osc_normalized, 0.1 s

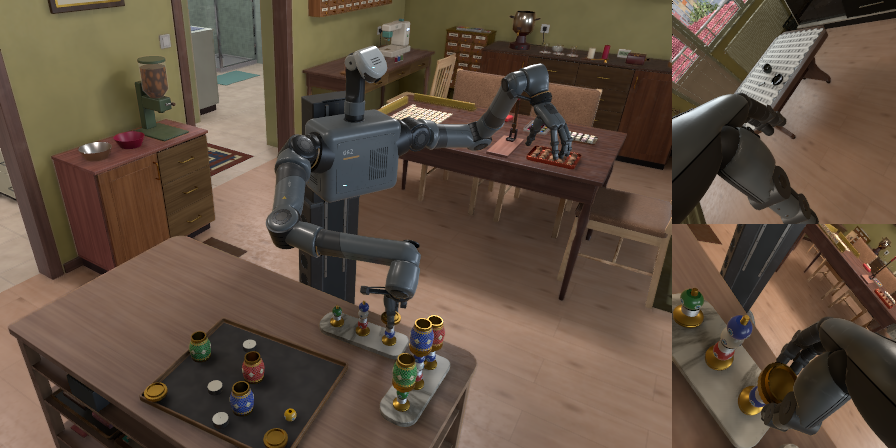R 539 -160 106, 0 0 -100, -81 59 0, 47, tips 18 15 123, 26 79 125, 6 78 124, -14 43 56. L 423 462 445, 0 0 -100, -100 0 0, 96, tips 17 13 122, 29 -106 123, 6 -107 125, -18 -107 121. Camera 1442 -857 1020, -76 43 -49, 49 87 2

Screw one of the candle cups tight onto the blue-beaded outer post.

[0.001, 0.003, -0.015, 0.000, 0.000, 0.000, 0.33, 0.000, 0.000, 0.000, 0.000, 0.000, 0.000, 0.000, 0.000, 0.000, 0.000, 0.000, 0.000, 0.000, 0.000, 0.000, 0.000, 0.000, 0.000, -1.00, 0.000, 0.000, 0.000, 0.000, 0.000, 0.000, 0.000, 0.000, 0.000, 0.000, 0.000, 0.000]
